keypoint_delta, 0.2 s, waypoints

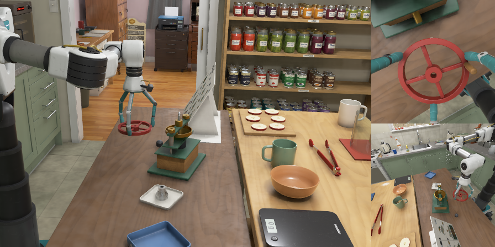R -178 569 1403, 0 100 -1, -94 0 -35, 124, tips 0 -67 199, 59 35 200, -60 36 200. Base. Camera 700, 1 37 93, 100 -3 0

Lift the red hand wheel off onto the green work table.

R492566502487500497515500507t500527500i466479498m535477498 B500500500
